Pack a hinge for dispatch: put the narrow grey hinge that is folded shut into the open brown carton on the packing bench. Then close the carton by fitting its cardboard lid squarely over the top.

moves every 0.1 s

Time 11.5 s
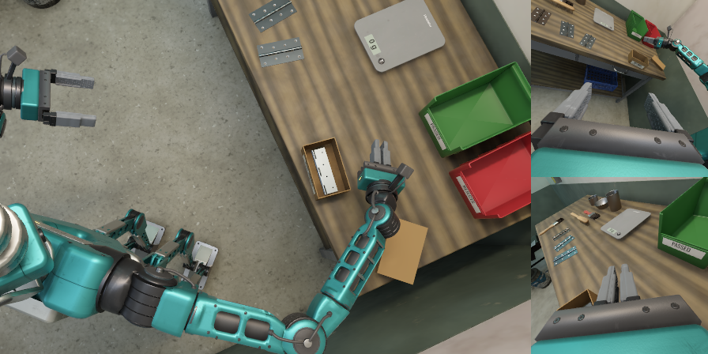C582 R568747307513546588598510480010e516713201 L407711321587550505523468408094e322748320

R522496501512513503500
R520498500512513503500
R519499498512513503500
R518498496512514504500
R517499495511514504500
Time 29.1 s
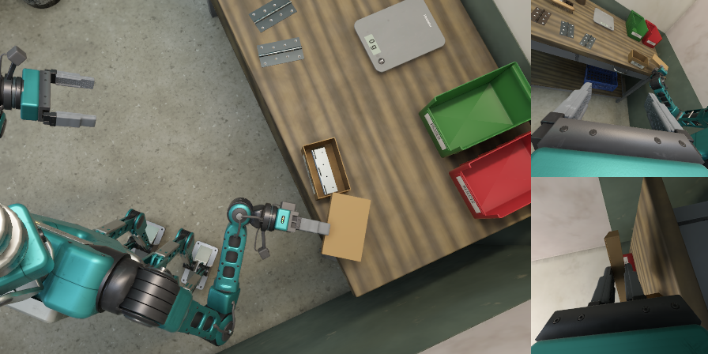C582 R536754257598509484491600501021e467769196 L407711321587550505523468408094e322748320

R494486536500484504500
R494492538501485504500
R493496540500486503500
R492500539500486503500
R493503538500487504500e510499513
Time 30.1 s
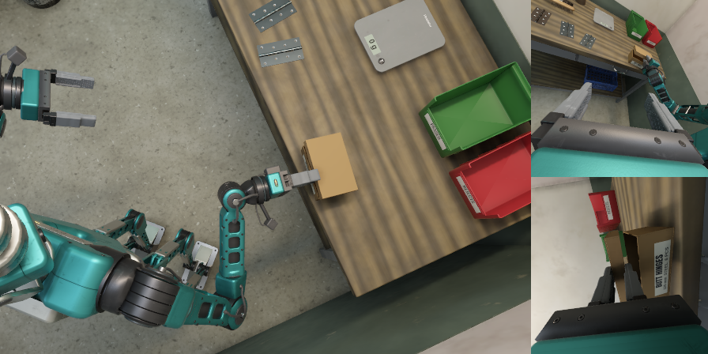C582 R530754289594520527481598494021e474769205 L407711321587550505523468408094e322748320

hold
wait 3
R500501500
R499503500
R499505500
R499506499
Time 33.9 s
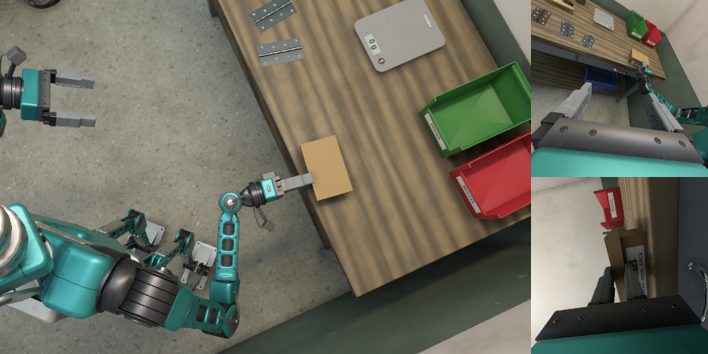C582 R529765289596502528498600499022e470770200 L407711321587550505523468408094e322748320

hold
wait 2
R500500500
hold
R497500499
R491500497
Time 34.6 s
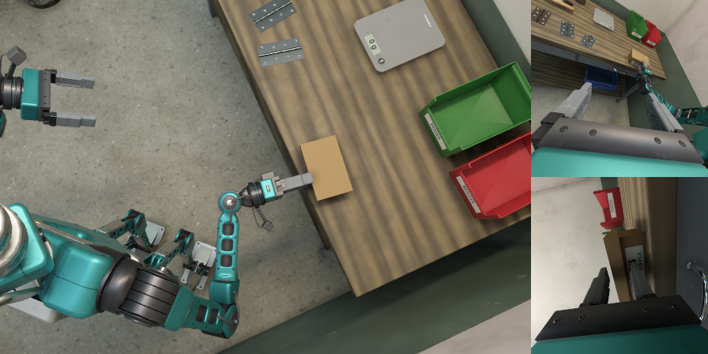C582 R528766288596503528498600499038e469770200 L407711321587550505523468408094e322748320

R485497496500500500517
R481490495
R480483494
R480477494
R482476495
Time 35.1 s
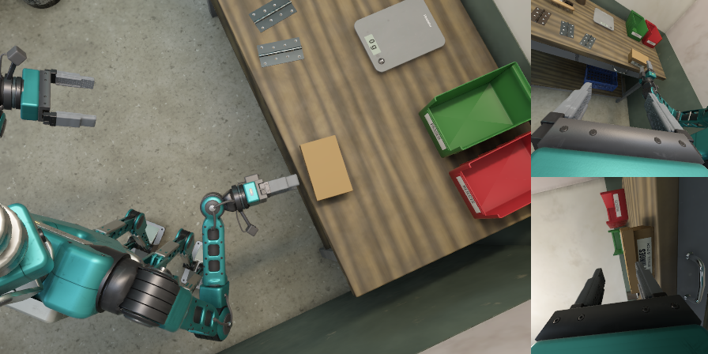C582 R517757285596503528497600499055e465770197 L407711321587550505523468408094e322748320

R488482496
R493490498
R497495499
R499498500
hold
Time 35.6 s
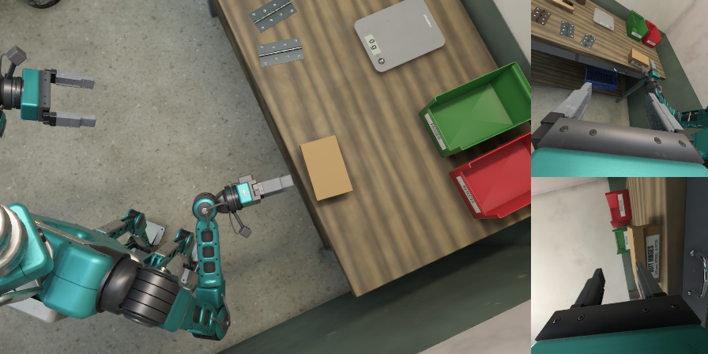C582 R514753284596503528498600499055e464771198 L407711321587550505523468408094e322748320

hold
hold
hold
hold
hold
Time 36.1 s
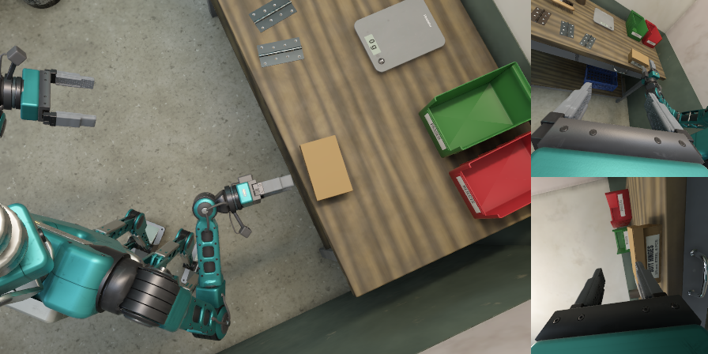C582 R514753284596503528498600499055e464771198 L407711321587550505523468408094e322748320

hold
hold
hold
hold
hold
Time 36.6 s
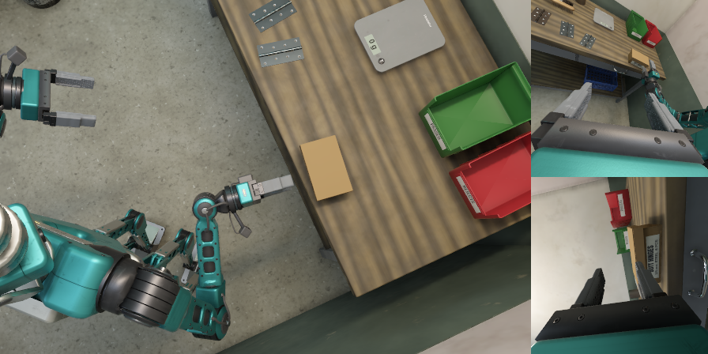C582 R514753284596503528498600499055e464771198 L407711321587550505523468408094e322748320

done
